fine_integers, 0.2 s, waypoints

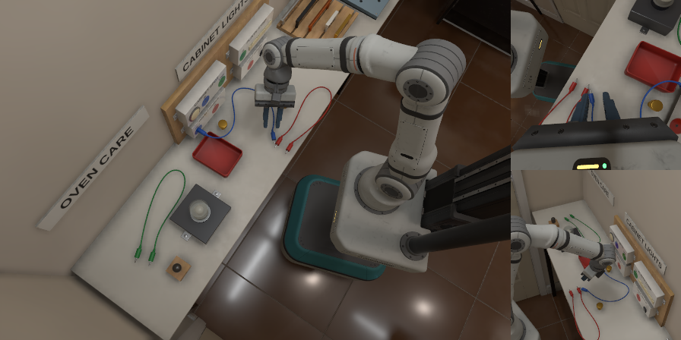R 456 -63 97, -12 44 -89, 96 27 0, 26. Base. Camera 440 406 1036, 2 -32 -95, -96 -26 6
45649,-6314,9695,-16577,-21833,-4005,2559,0,0,0

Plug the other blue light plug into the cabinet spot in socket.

44654,-7233,7475,-15351,-22582,-3712,2559,3,0,-5
